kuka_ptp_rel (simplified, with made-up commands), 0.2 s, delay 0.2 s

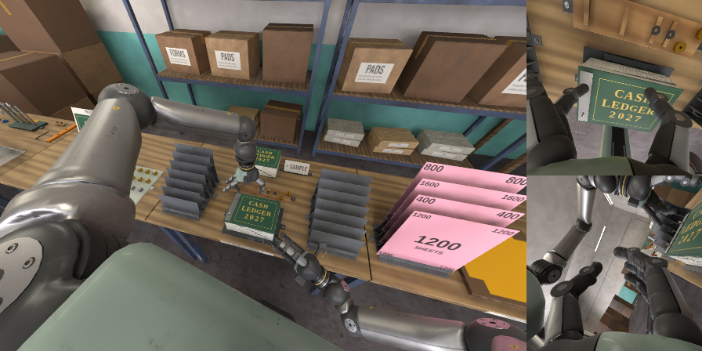R joints 44 29 -126 89 66 38 -142, 344 70 192, 14 90 41, 42 32 -85, 32, tips 0 -27 146, 23 9 146, 0 23 147, -23 23 147. L joints 97 45 -118 98 -67 1 -108, 523 282 141, 0 2 -100, 32 -95 -2, 84, tips 0 55 145, 23 -103 129, 0 -46 146, -23 -102 129. Torso joints 874. Base. Camera 126 33 758, 60 27 -75, 41 -91 0

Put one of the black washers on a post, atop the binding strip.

R: GRIP(31.8)
L: PTP_REL {A1 -0.98, A2 -3.75, A3 0.91, A4 -5.73, A5 -0.50, A6 2.03, A7 1.20}
L: GRIP(54.0)
L: SET_thumb({thumb_x 0.0, thumb_y -4.8, thumb_z 0.7})
L: SET_middle({middle_x 0.0, middle_y 6.9, middle_z 0.0})
